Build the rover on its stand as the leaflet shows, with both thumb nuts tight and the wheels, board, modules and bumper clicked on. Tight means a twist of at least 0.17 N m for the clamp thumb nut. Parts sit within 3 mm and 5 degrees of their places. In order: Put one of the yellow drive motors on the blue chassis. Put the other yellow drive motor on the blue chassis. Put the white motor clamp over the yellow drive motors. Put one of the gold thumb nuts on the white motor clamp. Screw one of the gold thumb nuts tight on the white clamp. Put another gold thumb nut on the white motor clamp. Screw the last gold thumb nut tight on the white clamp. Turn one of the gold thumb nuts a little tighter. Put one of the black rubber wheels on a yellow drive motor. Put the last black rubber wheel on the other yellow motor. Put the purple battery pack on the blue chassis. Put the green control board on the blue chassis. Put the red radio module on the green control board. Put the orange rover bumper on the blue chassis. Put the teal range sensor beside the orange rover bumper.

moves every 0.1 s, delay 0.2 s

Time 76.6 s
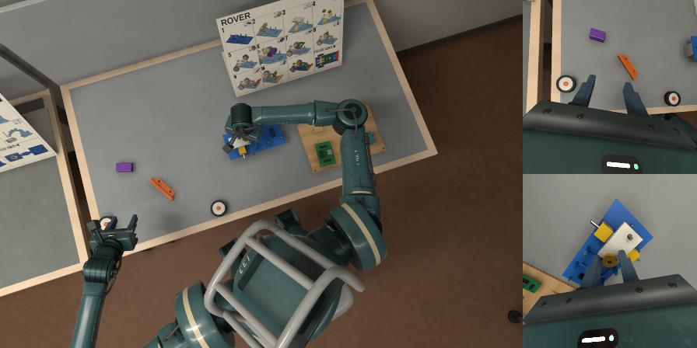C580 R488783331501600500401501513031e562725329 L399761262496579561600500508050e399709153

R500500500499445500500
R500500500499445501500
R500500499499444501500
R500500500500444500500
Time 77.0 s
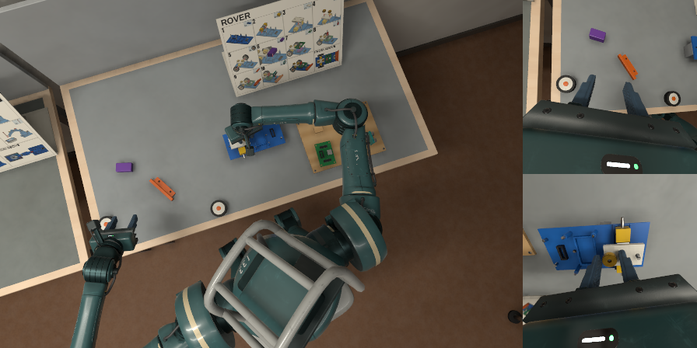C580 R487783331501600500416501445031e562725329 L399761262496579561600500508050e399709153

R500500500500449500500
R500500500500467500500
hold
hold
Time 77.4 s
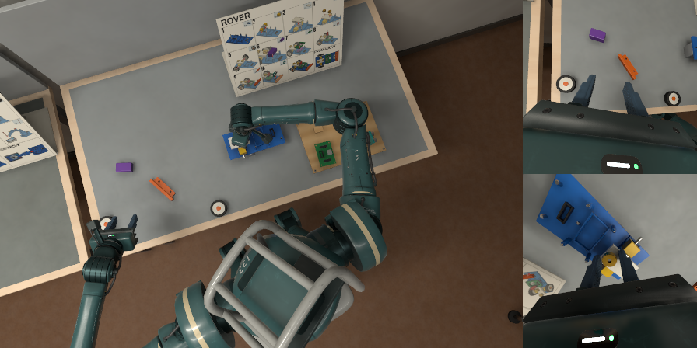C580 R487783331501600500478500403031e562724329 L399761262496579562600500508050e399709153

R500500500500500500483
hold
hold
hold
